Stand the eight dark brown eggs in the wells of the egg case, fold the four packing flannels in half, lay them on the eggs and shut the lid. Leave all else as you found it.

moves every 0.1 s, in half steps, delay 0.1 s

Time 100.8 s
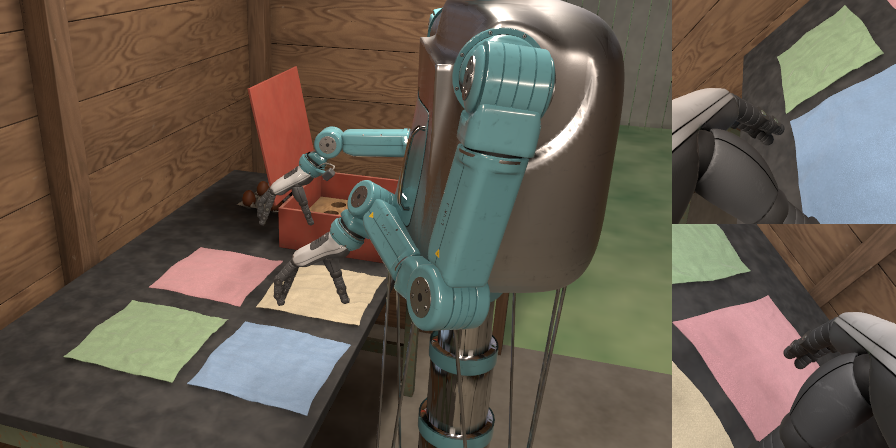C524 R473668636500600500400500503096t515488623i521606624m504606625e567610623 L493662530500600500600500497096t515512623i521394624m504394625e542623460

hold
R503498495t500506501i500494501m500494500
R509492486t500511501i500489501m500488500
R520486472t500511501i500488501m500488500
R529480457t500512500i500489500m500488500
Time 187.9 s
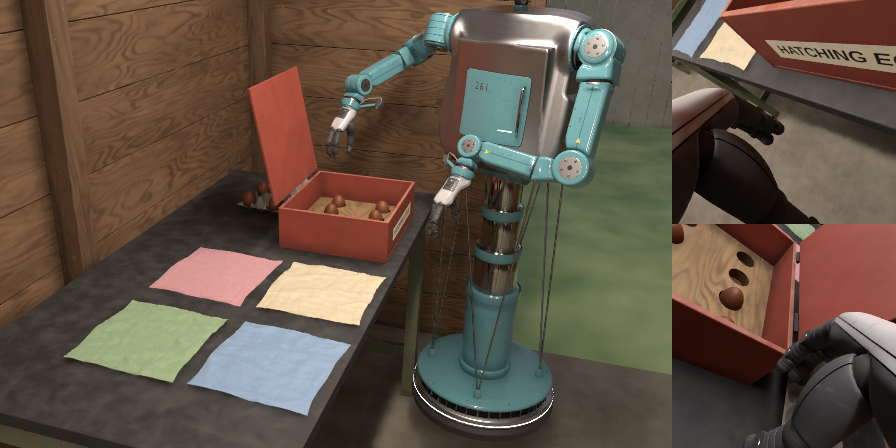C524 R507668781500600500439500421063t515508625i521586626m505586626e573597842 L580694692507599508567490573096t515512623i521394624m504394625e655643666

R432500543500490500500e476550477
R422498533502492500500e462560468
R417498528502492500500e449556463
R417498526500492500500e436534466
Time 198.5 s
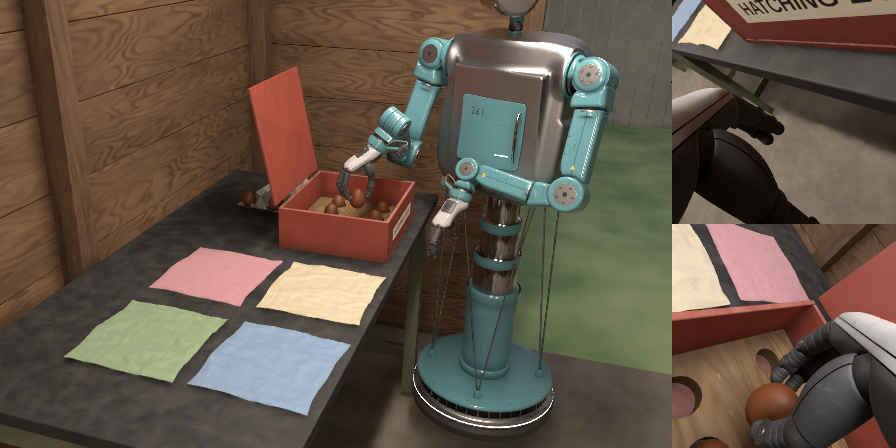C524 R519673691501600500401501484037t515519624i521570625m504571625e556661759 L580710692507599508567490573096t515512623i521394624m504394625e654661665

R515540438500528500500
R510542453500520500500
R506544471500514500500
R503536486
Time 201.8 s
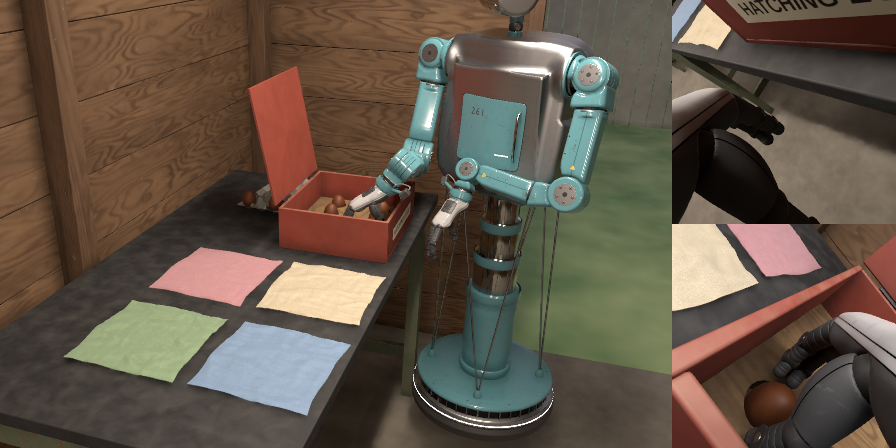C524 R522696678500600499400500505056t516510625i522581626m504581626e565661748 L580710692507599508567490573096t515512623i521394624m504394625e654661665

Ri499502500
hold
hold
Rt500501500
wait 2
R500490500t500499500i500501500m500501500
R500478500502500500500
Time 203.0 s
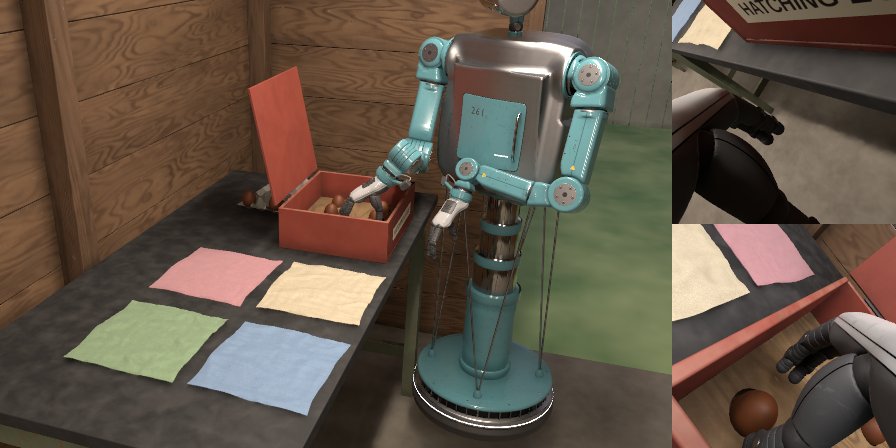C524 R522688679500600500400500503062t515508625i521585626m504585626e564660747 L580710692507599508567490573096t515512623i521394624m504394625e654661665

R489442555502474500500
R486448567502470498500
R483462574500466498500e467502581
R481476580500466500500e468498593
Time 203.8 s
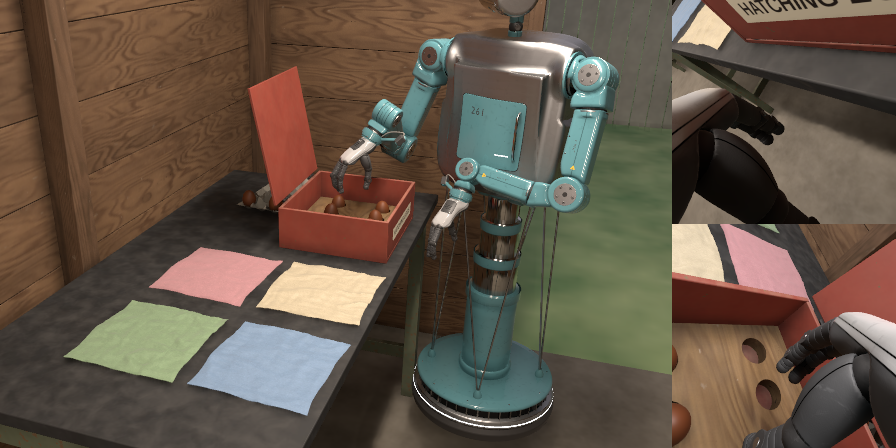C524 R515671708500600500408500460062t515508625i521585626m504585626e553660778 L580710692507599508567490573096t515512623i521394624m504394625e654661665

R480492586502464498500
R480492584502466498500
R480494584500466500500
R484494585498466500500
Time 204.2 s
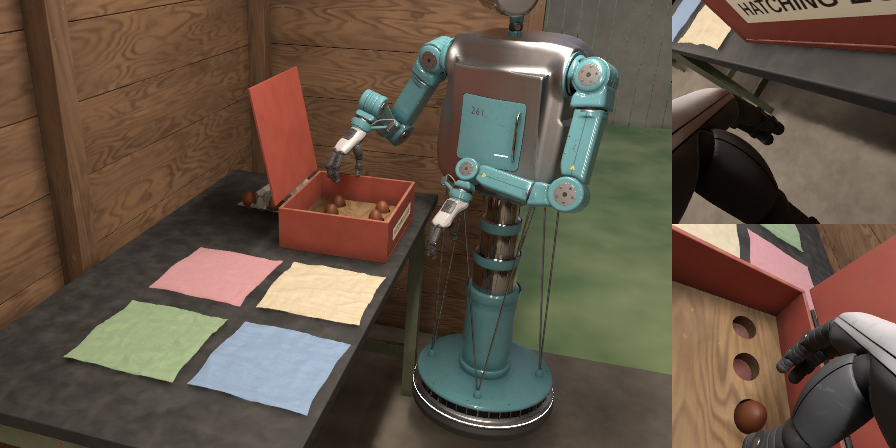C524 R511669726500600501422501438062t515508625i521585626m504585626e553652802 L580710692507599508567490573096t515512623i521394624m504394625e654661665

R490494586500466500500e538448583
R498496587500468498500e546454571
R508498589500470498500e556456563
R514498591500470500500e562458554
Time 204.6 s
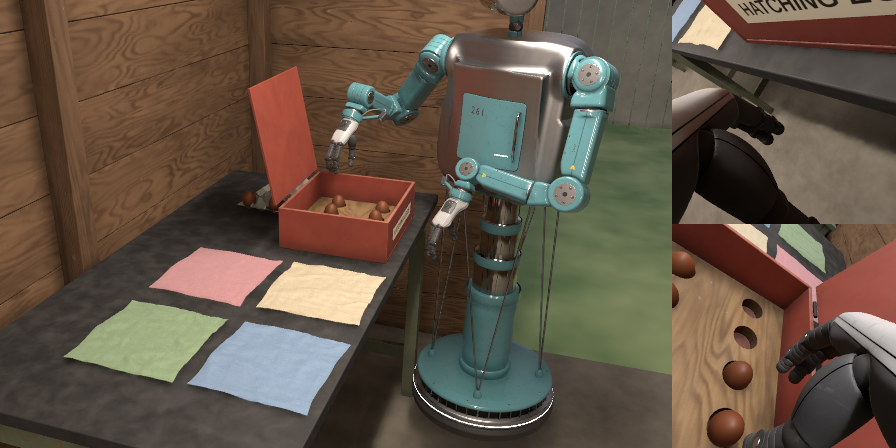C524 R508668744500600500440500420062t515508625i521585626m504585626e560641821 L580710692507599508567490573096t515512623i521394624m504394625e654661665

R512500590500472500500e558462543
R506502589500474500500e549466531
R494504589502480500500
R482506588502486500500
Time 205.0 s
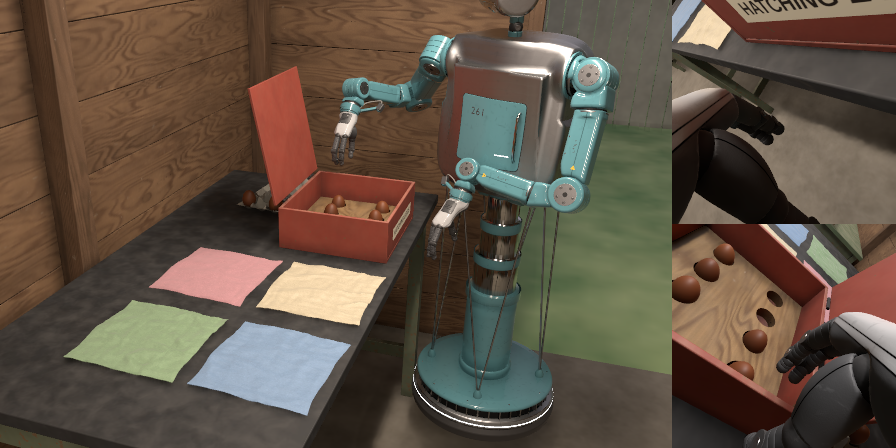C524 R511668764500600500458500409062t515508625i521585626m504585626e573633831 L580710692507599508567490573096t515512623i521394624m504394625e654661665

R471510582500490500500
R462512576498492500500
R448518565496492501500
R436526552493492503500
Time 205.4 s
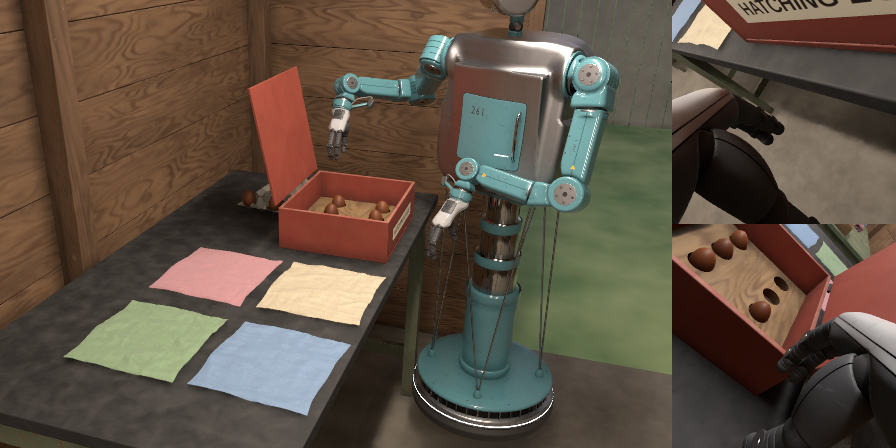C524 R505670782500600499466499406062t515508625i521585626m504585626e575629833 L580710692507599508567490573096t515512623i521394624m504394625e654661665

R428534540491490504500
R424536533489490506500
R424536531487490505500
R431532528489492504500
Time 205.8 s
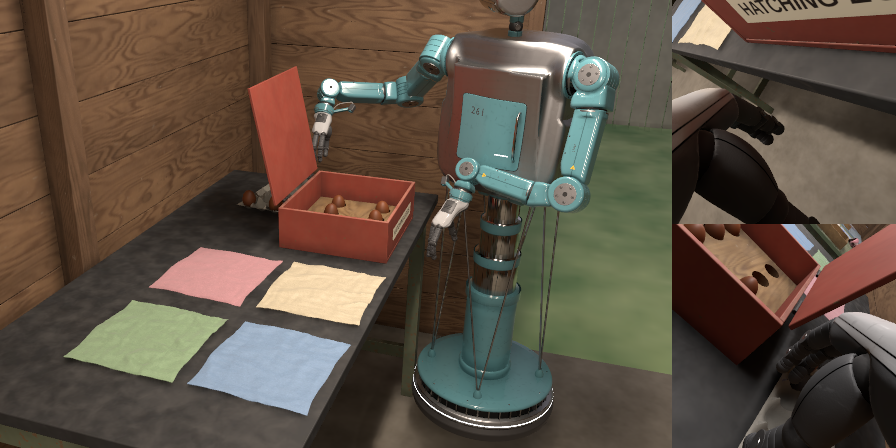C524 R490676791498600491473491404062t515508625i521585626m504585626e564631830 L580710692507599508567490573096t515512623i521394624m504394625e654661665

R446524522491494502500
R464516515495496503500
R484508509
R497504504500500500500
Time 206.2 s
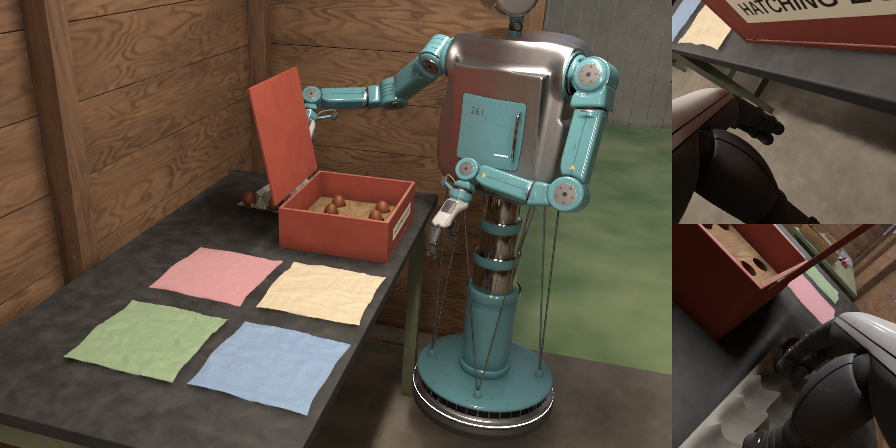C524 R478681795496599483478483404062t515508625i521585626m504585626e551631825 L580710692507599508567490573096t515512623i521394624m504394625e654661665

hold
R500500500
R498500498
R493502492500498500500
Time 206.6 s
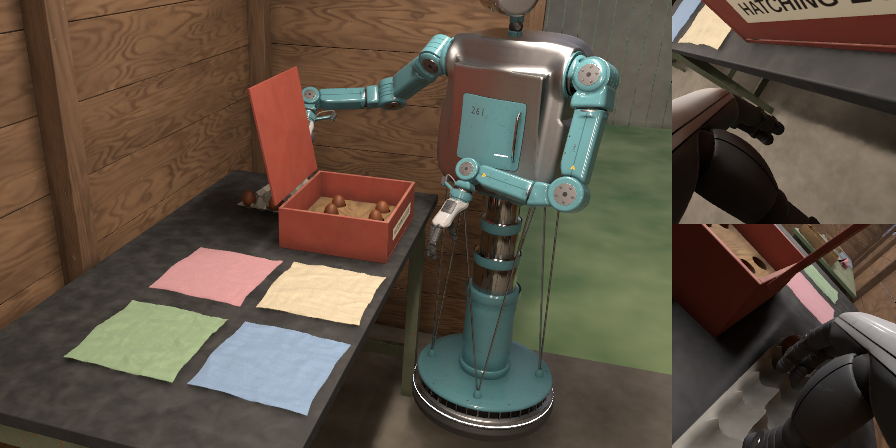C524 R477682796496599483478483404062t515508625i521585626m504585626e551631825 L580710692507599508567490573096t515512623i521394624m504394625e654661665

R487504485500496500500
R477506473500494500500
R467508461500492500500
R463510453500490500500
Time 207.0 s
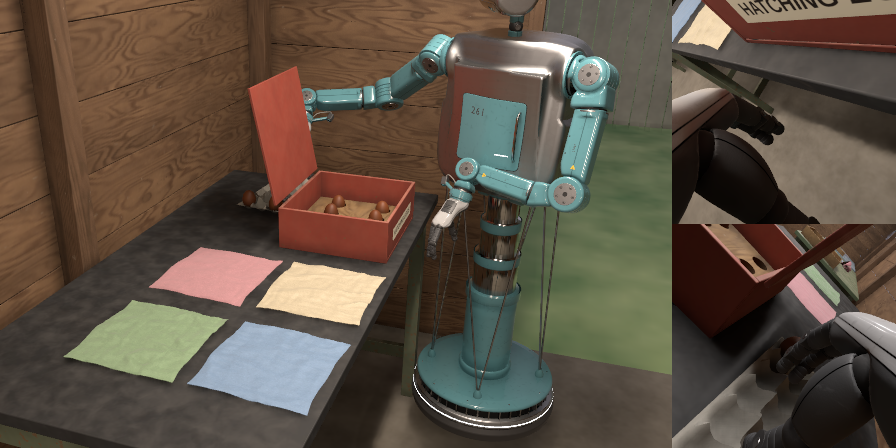C524 R475683792497599483481483403062t515508625i521585626m504585626e547631823 L580710692507599508567490573096t515512623i521394624m504394625e654661665

R459512451500488500500
R460512449500490502500
R464510448502492502500
R471506445502494500500
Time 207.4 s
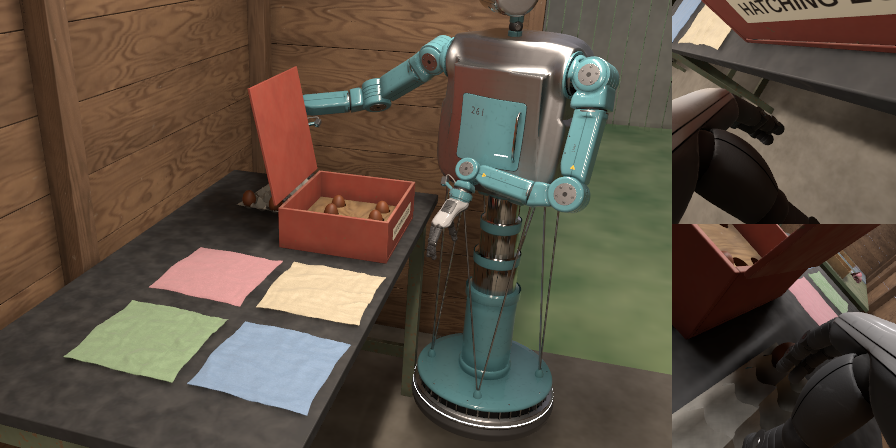C524 R466685782498598483489483402062t515508625i521585626m504585626e535631815 L580710692507599508567490573096t515512623i521394624m504394625e654661665

R475504442500496500500
R480502439
R482502437
R483502435
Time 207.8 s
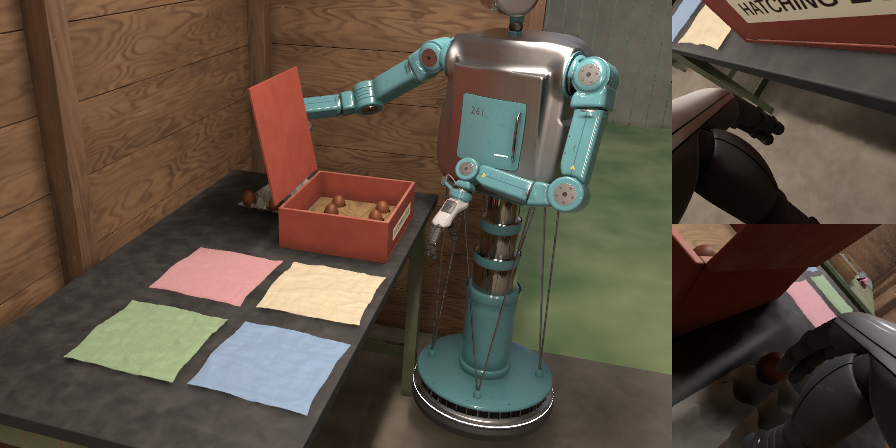C524 R461686769499599483492483402062t515508625i521585626m504585626e529631807 L580710692507599508567490573096t515512623i521394624m504394625e654661665

R485502436
R484502438
R486504440
R494512452
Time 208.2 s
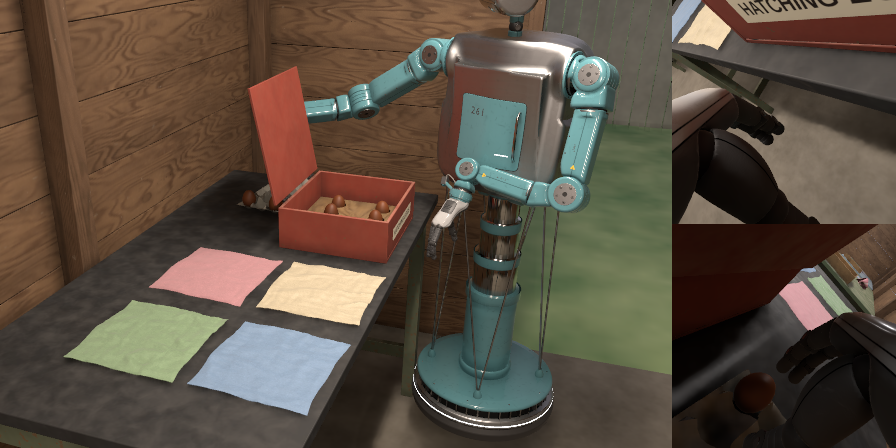C524 R457687755498599483492483402062t515508625i521585626m504585626e525633799 L580710692507599508567490573096t515512623i521394624m504394625e654661665

R499518465
R504526478
R508532489
R507534497
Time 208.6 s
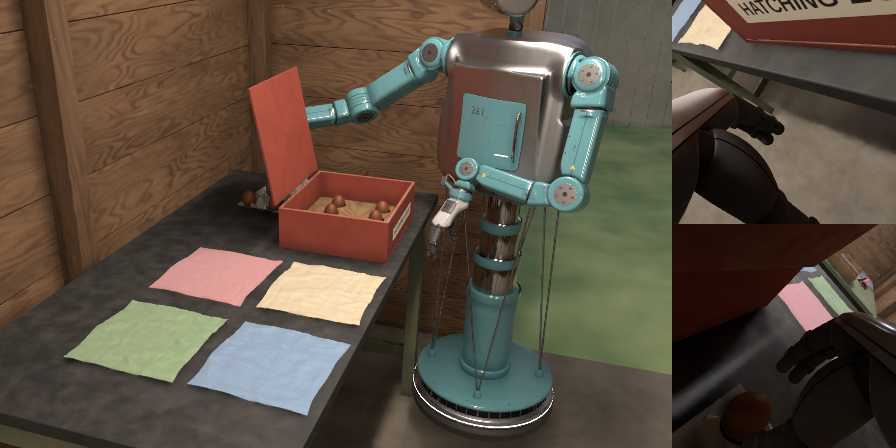C524 R457691747499599483492483402062t515508625i521585626m504585626e524635794 L580710692507599508567490573096t515512623i521394624m504394625e654661665

R504532499
R502522500
R500514500
hold
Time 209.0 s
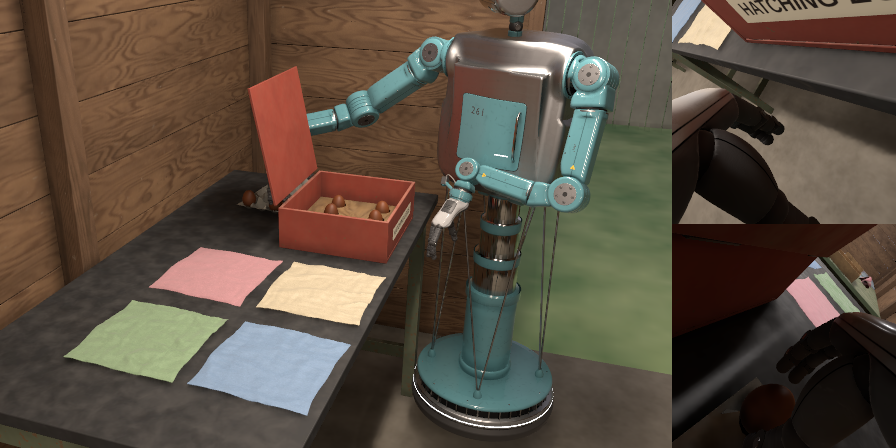C524 R458697747498599483492483402062t515508625i521585626m504585626e524637791 L580710692507599508567490573096t515512623i521394624m504394625e654661665

R500502500
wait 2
R500500502t500504500i500496500m500495500
R501500504
Ri500496500m500495500
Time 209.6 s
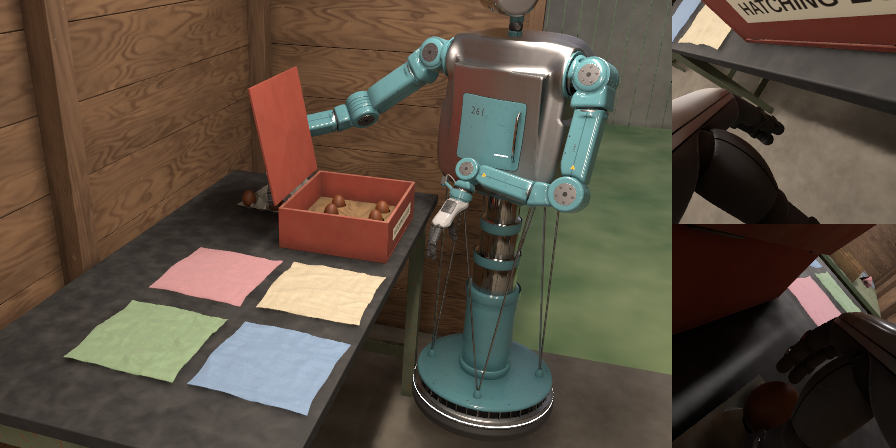C524 R458698747498599483492483402061t515509625i521585626m504585626e524637791 L580710692507599508567490573096t515512623i521394624m504394625e654661665

Rt500504500i500495500m500494500
Rt500504500i500495500m500494500
Ri500495500m500494500
Rt500504500i500494500m500494500
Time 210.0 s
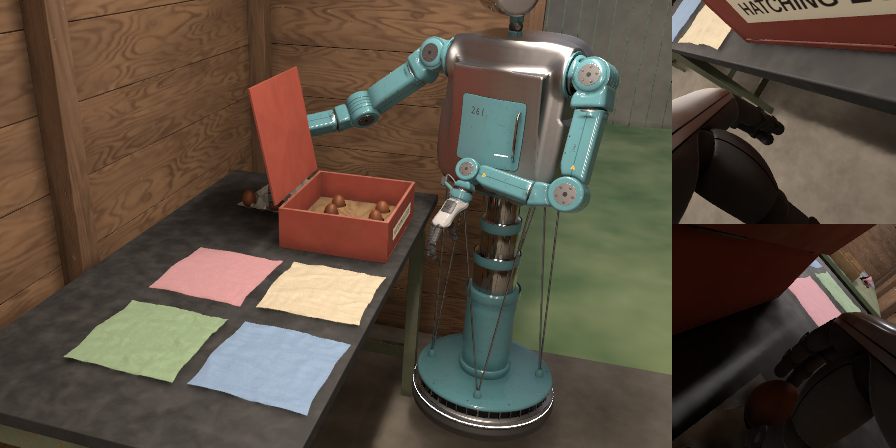C524 R458698747498599483492483402049t516514625i521578626m504577626e524637791 L580710692507599508567490573096t515512623i521394624m504394625e654661665

Rt499504500i500494500m500499500
Rt499504500i500494500
Rt500505500i500499500
Rt500505500
